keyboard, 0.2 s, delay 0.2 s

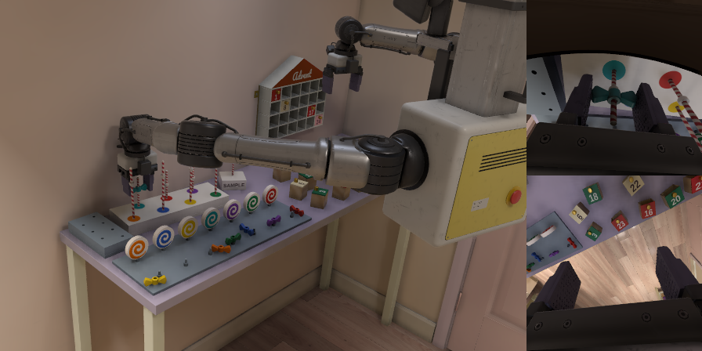R 269 416 1624, 0 100 0, 87 0 50, 94. L -300 669 1358, -1 100 1, 76 0 66, 51. Base. Camera 764, 3 41 91, 100 -7 0

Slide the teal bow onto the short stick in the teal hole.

L> z13
